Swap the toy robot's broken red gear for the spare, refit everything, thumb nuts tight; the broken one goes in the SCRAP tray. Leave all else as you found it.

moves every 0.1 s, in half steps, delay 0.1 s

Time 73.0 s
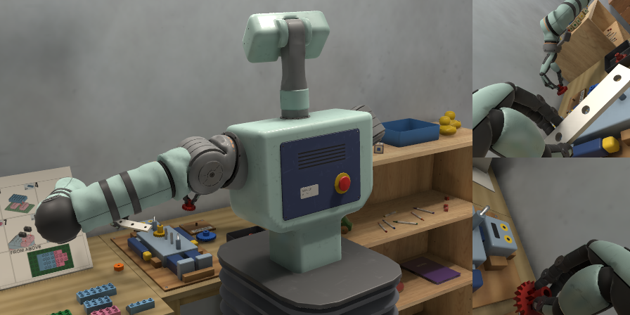C515 R460659700474595516412470535005t512530604i521547605m504549604e567625689 L421648630520591537456542421017t513475604i520446605m506446605e414606526

R469480404504496506500t502512496i497491497m501495499
R467482405495494491500t503514495i497490496m501494498
R468486408487494479500t502513496i497491497m500495498
R471494416483496473500t503514495i498490496m500494497
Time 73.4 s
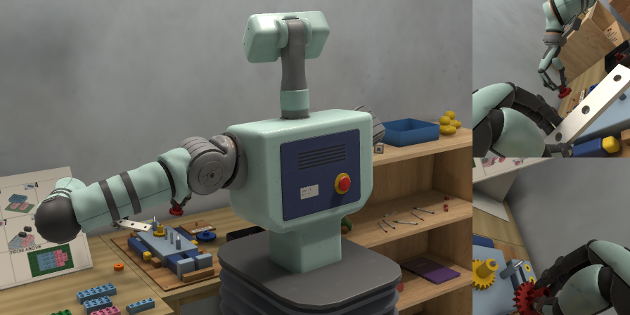C515 R452656679478597513409475533005t512530604i520547606m505549605e555627685 L421648630520591537456542421017t513475604i520446605m506446605e414606527

R475502426483496473500t503513496i498491497
R481508442488496477500t503515494i498490496
R487508460491498485500t503513496i497491497
R494504478494500493500t502511496i498492497m499496498
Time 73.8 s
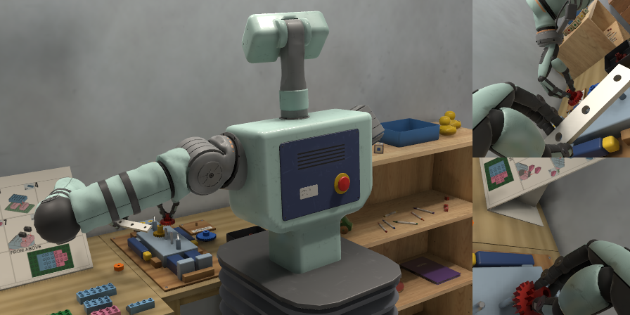C515 R448658666494600503406494533005t512530604i521547606m506549605e543625680 L421648630520591537456542421017t513475604i520446605m506446605e414606527

hold
Ri498492497
hold
hold
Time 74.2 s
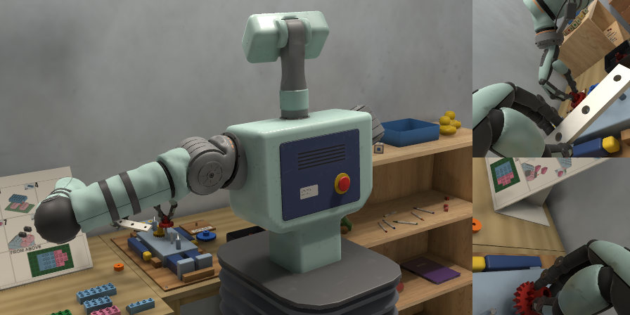C515 R447658665495600502406495533005t512530604i521547606m505549605e542625680 L421648630520591537456542421017t513475604i520446605m506446605e414606527

R502500501501500503500
R502504501501500507500
R504506502
R504506502
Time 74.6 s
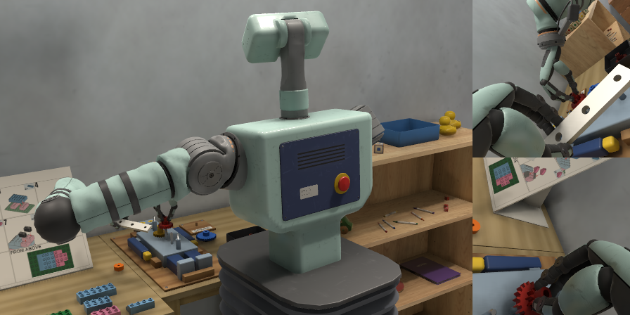C515 R447659665492600502406492533005t512530604i521547606m505549604e543626679 L421648630520591537456542421017t513475604i520446605m506446605e414606526

R502506501
R503506499
R503508499
R503508499
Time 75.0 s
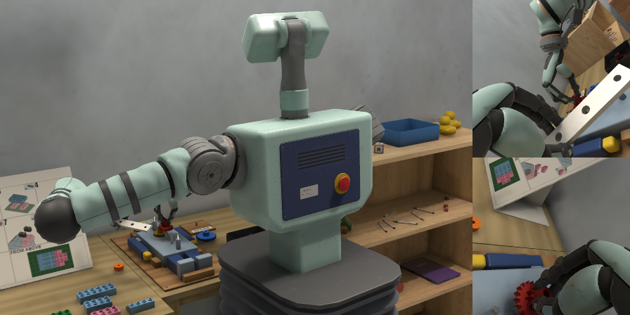C515 R447662666492600502406492533005t512530604i521547606m505549605e544627679 L421648630520591537456542421017t513475604i520446605m506446605e414606527

R503506499
R504506500
R504506500
R503506499
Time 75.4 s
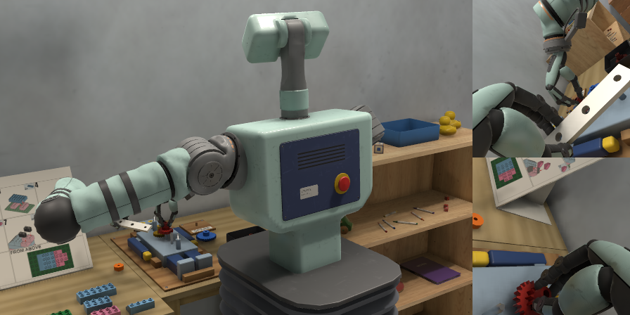C515 R447664665492600502406492533005t512530604i521547606m505549605e544628678 L421648630520591537456542421017t513475604i520446605m506446605e414606527

R503506499
R502506501
R504506502
R504508500t503512496i497491496
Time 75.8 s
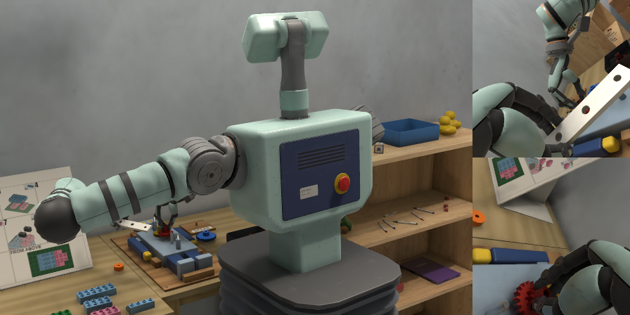C515 R447666666492600502406492533005t512530604i521547606m505549604e544629678 L421648630520591537456542421017t513475604i520446605m506446605e414606527

R504508500
R503508499t504513495m500495498
R503506499t503514495i497489496
R504506500t503515495m500494498
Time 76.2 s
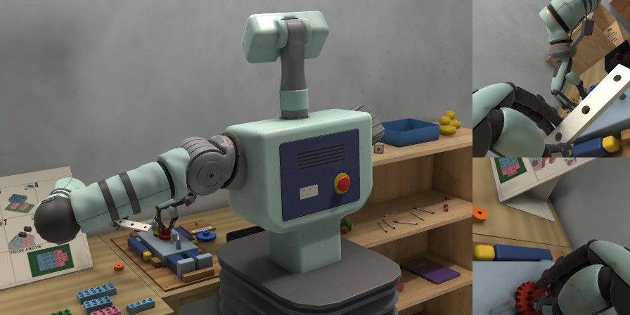C515 R447668665492600502406492533005t513530604i520547606m505549604e544629677 L421648630520591537456542421017t513475604i520446605m506446605e414606527

hold
Lt502483495i499509497m499510496
hold
hold
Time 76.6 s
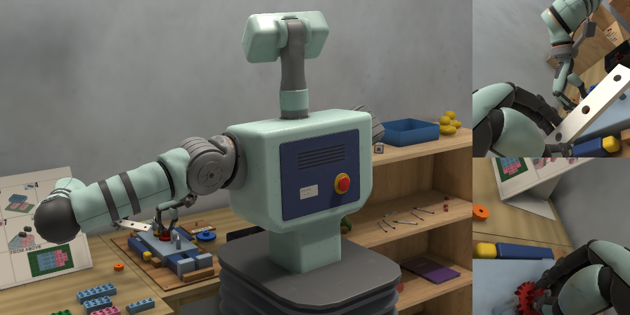C515 R447669665492600502406492533005t513530604i520548606m505549605e545630677 L421648630520591537456542421017t513475604i520446605m506446605e414606527

Rt501508498i499494498m500497499
R502496501500502500500t499500500i500499500m500499500
Rt500499500i500501500m500501500
R503494499500502500500t500499500i499502500m500502500
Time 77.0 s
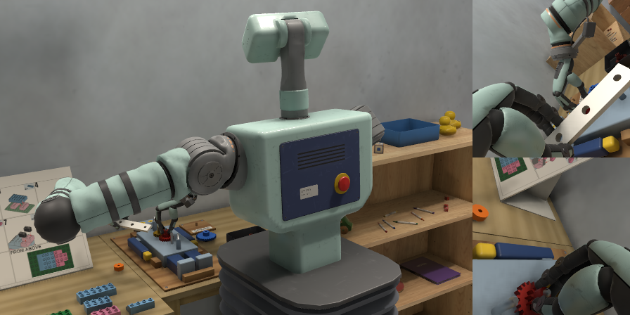C515 R447669666492600502406492534008t512528605i520549606m505549605e544630677 L421648630520591537456542421017t513476604i520446605m506446605e414606527

Rt500499500i499502500m500503500
R503490499t500501500i500499500m500499500
R504478500t501496499i500504499m500505499e496488509
R506466502501500503500t501491500i500511499m500509500e499484513
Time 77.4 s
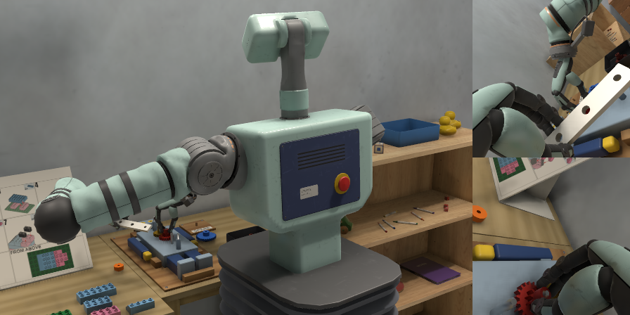C515 R447667666492600502406492534011t512527605i520551606m505551605e544629678 L421648630520591537456542421017t513476604i520446605m506446605e414606527

R515462511504502511500i500513498
R530462522509502519500t500494500i500508499m501505500
R542476533512502527500i500502500
R552494542513504530500i500498500
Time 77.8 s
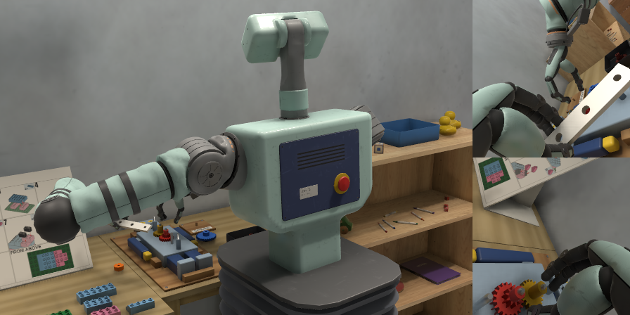C515 R452660670479597509409478534028t513519604i520562605m505560605e553630682 L421648630521591537456542421017t513476604i520446605m506446605e414606527

R564508554510504522500
R570516560506504511500e587504520
R564518560496504494500e560480528
R551520553488504477500e528464532
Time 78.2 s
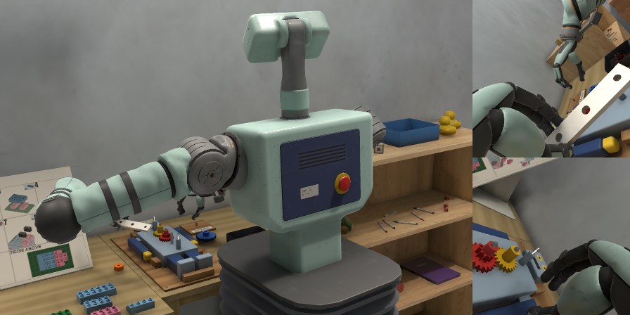C515 R466663683472595513412470536028t513519604i520560605m506559605e571631686 L421648630520591537456542421017t513476604i520446605m506446605e414606527

R540522543487504470500
R533524536487504468500
R524520525489502476500
R519514517492502483500 Lt501482494
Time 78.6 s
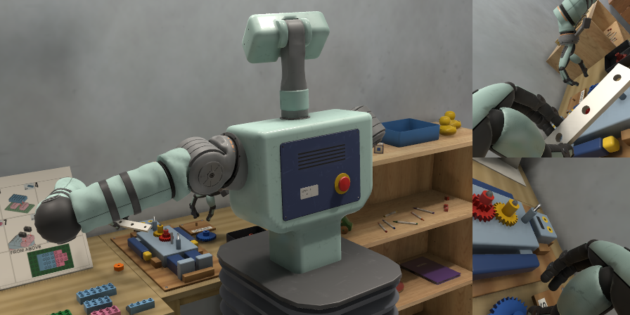C515 R473669690493600503409492540028t513519604i520560605m506560605e572624690 L421648630520591537456542421017t513476604i520446605m506446605e414606526

R512506507495500491500
hold
R502498501
hold
